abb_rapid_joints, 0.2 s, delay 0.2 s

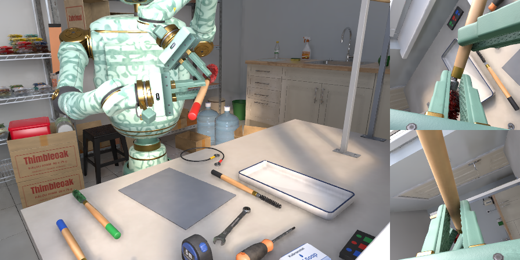R joints 64 5 -42 62 136 -60 44, 606 103 342, 9 99 6, -21 8 -98, 15. L joints 143 -1 -134 93 -110 95 12, 556 125 366, 46 56 -69, -38 -58 -72, 13. Torso joints 303. Base. Camera 1294 -78 462, -93 22 -31, 24 97 -2
T_ROB_R: MoveAbsJ [63.6,5.0,-41.6,62.3,135.9,-59.9,43.9], vmax, fine, tool0;
T_ROB_R: g_MoveTo 15.1;
T_ROB_L: MoveAbsJ [143.1,-0.6,-134.2,93.4,-110.1,95.2,12.1], vmax, fine, tool0;
T_ROB_L: g_MoveTo 12.8;
Set_torso [303.4];
Set_base [0.0,0.0,0.0];

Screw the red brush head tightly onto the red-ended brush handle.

T_ROB_R: MoveAbsJ [63.5,5.0,-41.8,62.5,135.5,-59.6,43.8], vmax, fine, tool0;
T_ROB_R: g_MoveTo 0.0;
T_ROB_L: MoveAbsJ [143.1,-1.7,-134.5,93.6,-110.5,95.4,12.0], vmax, fine, tool0;
T_ROB_L: g_MoveTo 23.8;
